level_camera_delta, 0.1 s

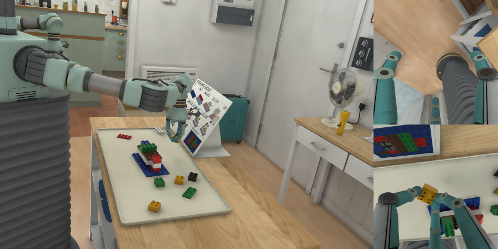R 15 557 1301, 1 100 0, -28 0 -96, 17, tips 0 -40 146, 5 2 147, -5 2 147. L -667 418 1756, 0 100 0, 100 0 7, 142, tips 0 82 147, 71 -41 147, -71 -41 147. Base. Camera 648, 4 35 94, 99 -12 0

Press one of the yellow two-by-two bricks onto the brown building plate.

R476484465499524501517t500525492i469483473m531483473 L500500500 B500500500
